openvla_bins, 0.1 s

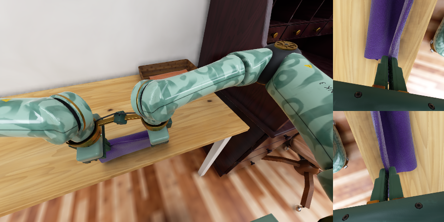R -41 85 414, -9 51 85, -29 -83 47, 4. L -195 116 387, -7 50 86, 29 84 -46, 4. Base. Head -14 46. Camera 1239, 0 -70 -72

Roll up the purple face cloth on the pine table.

126 119 130 126 127 129 9 125 119 130 127 129 128 0 128 128 128 128 128
